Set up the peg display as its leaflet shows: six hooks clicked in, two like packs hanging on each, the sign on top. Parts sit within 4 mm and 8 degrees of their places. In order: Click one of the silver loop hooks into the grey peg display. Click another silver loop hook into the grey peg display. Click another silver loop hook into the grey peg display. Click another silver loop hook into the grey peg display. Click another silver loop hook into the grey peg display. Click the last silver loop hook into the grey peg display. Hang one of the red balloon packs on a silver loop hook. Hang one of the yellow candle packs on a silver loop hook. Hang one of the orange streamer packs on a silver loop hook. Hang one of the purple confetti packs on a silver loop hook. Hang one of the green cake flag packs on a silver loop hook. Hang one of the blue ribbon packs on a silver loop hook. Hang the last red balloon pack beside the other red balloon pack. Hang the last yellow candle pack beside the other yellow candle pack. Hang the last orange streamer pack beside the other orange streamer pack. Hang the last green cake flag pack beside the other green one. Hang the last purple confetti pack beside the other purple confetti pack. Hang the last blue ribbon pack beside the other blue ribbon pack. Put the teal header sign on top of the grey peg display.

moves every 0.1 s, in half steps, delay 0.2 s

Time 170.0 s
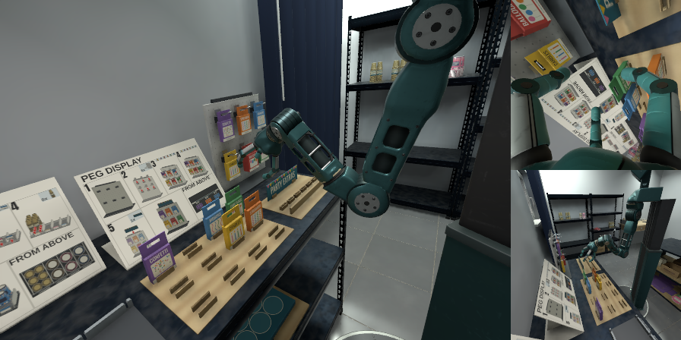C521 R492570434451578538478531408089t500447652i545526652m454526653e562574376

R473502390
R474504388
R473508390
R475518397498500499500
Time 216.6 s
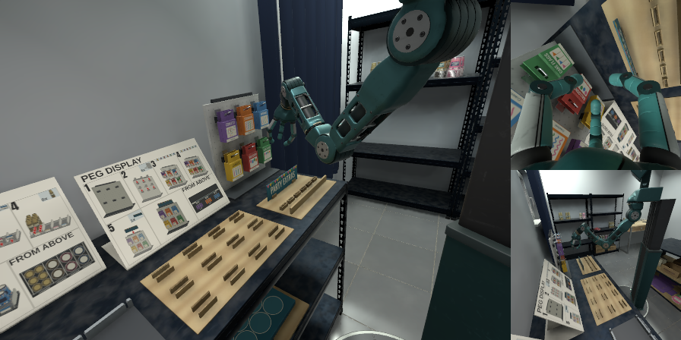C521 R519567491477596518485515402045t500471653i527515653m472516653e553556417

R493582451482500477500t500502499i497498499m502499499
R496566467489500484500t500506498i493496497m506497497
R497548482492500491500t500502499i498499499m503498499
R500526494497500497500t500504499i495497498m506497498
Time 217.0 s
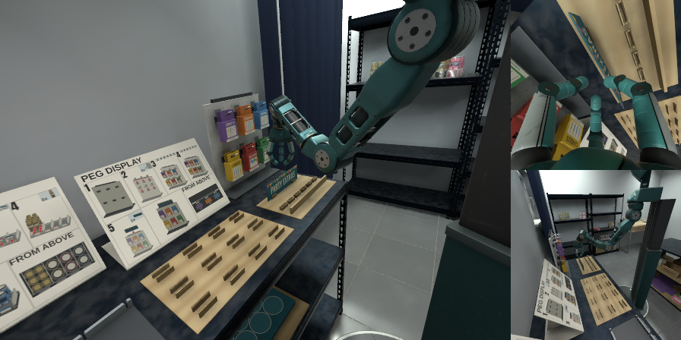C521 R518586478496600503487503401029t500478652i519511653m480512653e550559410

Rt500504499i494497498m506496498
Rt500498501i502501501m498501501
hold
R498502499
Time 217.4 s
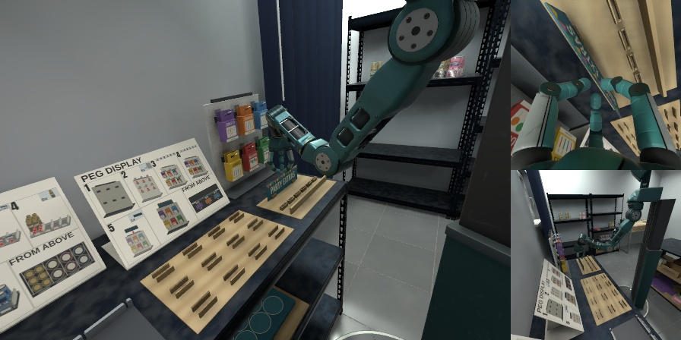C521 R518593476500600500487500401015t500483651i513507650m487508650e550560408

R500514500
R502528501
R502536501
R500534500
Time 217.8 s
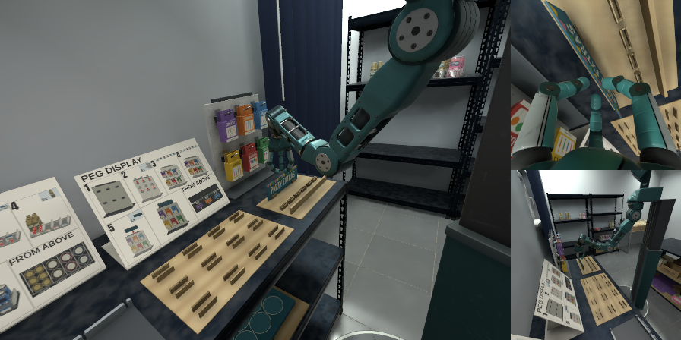C521 R517594476500600500487500401025t500479652i517510652m482510652e550560408

R500530500500502500500
R500524500
R500514500
hold
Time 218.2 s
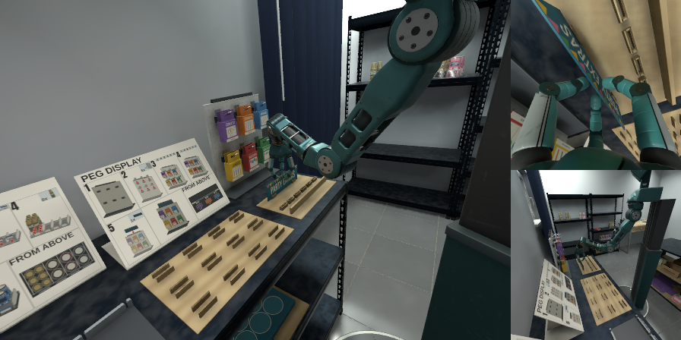C521 R518601476500600500487500401025t500479652i518510652m482510652e551562407

hold
Rt500502501i499499501m501499501
Rt500504501i497498501m503498501
Rt500505500i496498500m504498500
Rt500506500i495497500m505497500
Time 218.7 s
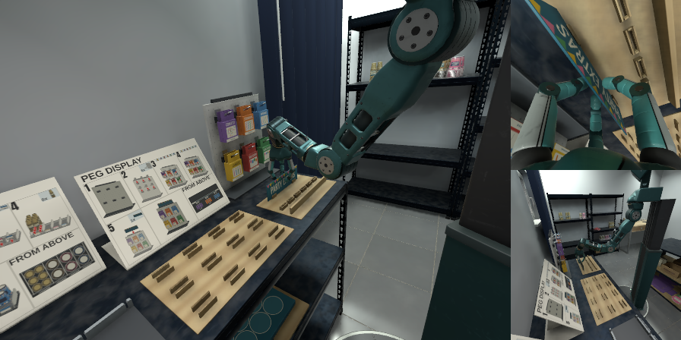C521 R518603476500600500486500401025t500479652i518510652m482510652e552562406

Rt500506500i495497500m505497500
Rt500506500i495497500m505497500
Rt500506500i495497500m505497500
Rt500506500i495497500m505497500
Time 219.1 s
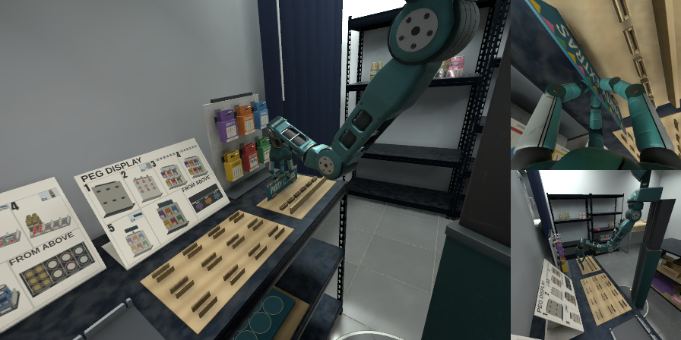C521 R518603476500600500486500401011t500487653i512507653m488507653e552562406

Rt500506499i499500499m505497499
Rt500503498i496498498m503498498
Rt500505496i492495495m506496496
Rt500507496i488493494m508495495
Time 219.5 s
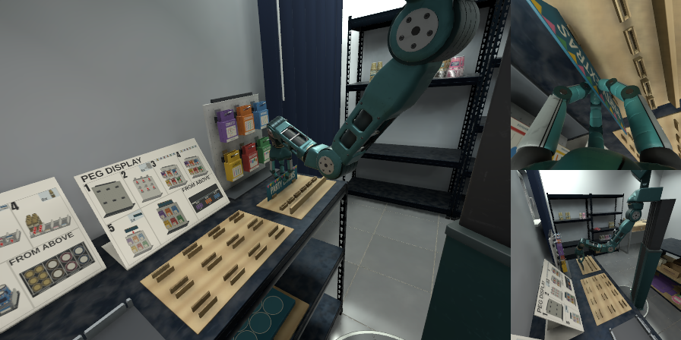C521 R518602476500600500486500401004t500492654i511506654m492505653e552562406

hold
hold
R500496500
R500486500e500488500
R499472502e500472500
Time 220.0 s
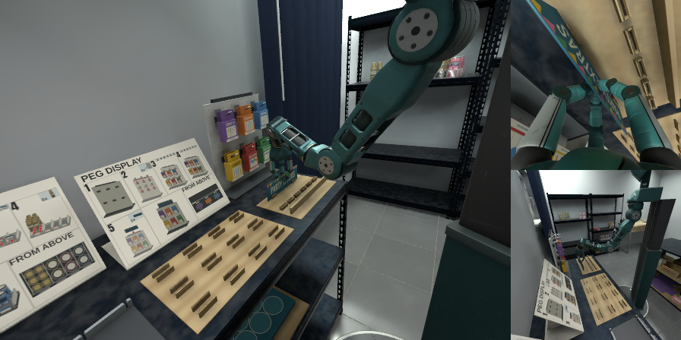C521 R518603476500600500486500401002t500493653i510506653m493504652e552562406

R500460500e500460500
R500452500e499456502
R500448500e499456502
R500452500e499458502
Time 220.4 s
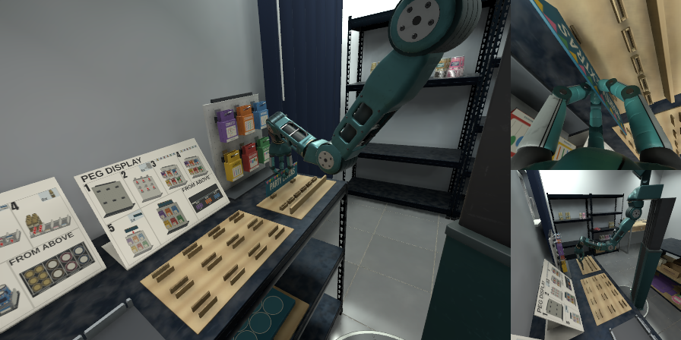C521 R518597476500600500486500401002t500493653i510506653m493504652e552557406

R500458500e500460500
R500460500e500460500
R500458500e500458500
R500458500e500458500
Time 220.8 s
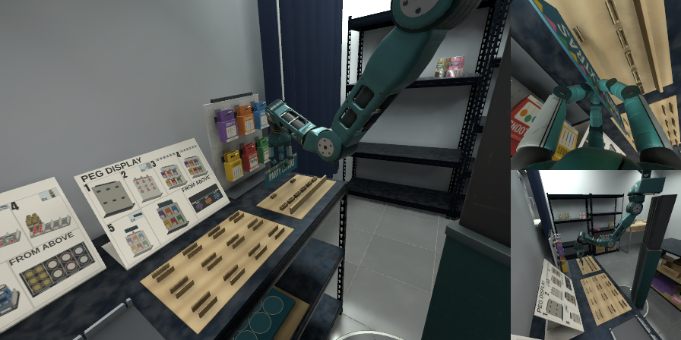C521 R518586476500600500486500401002t500493653i510506653m493504652e551546407

R500460500e500458500
R500460500e500458500
R500458500e500458500
R500458500e500458500
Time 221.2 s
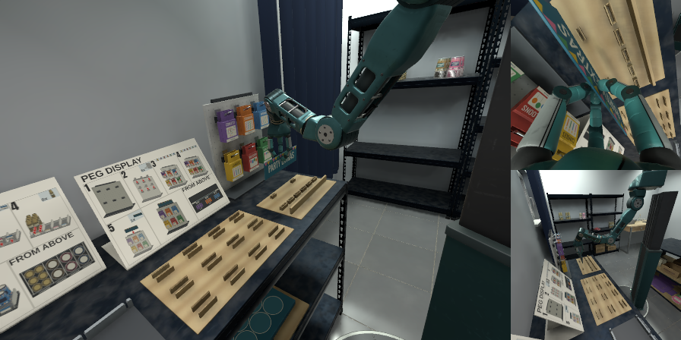C521 R518578476500600500486500401002t500493653i510506653m493504652e551539407

R500462500e501458498
R500470500e501458496
R500484500e501474496
hold
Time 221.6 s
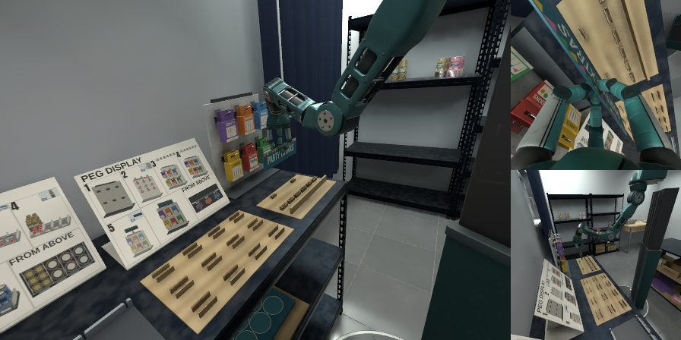C521 R518570476500600500486500401002t500493653i510506653m493504652e551530407

hold
hold
R500496500
hold
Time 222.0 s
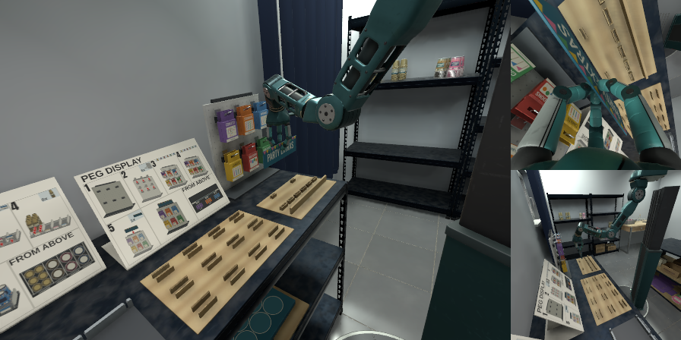C521 R518568476500600500486500401002t500493653i510506653m493504652e552527406

R497490501
R492474506501500503500
R483452513504500506500
R477430520506500506500
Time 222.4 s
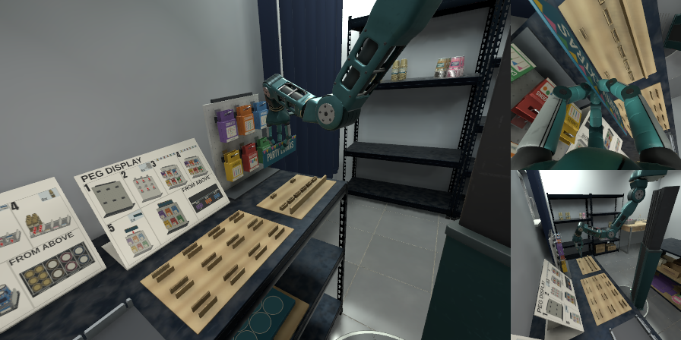C521 R517567476500600500486500401002t500493653i510506653m493504652e551527407

R471414524506500508500
R468404525508500509500
R467402525508500509500
R467402525508500509500
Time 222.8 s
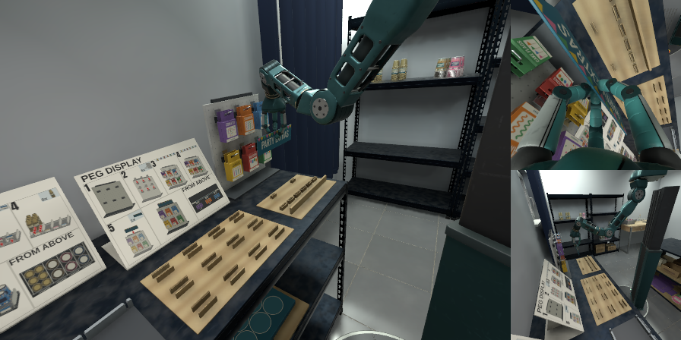C521 R513554480495600504486503401002t500493653i510506653m493504652e548523411

R466402527507498511500
R468402527507498511500
R468404527508500509500
R466404527508500509500
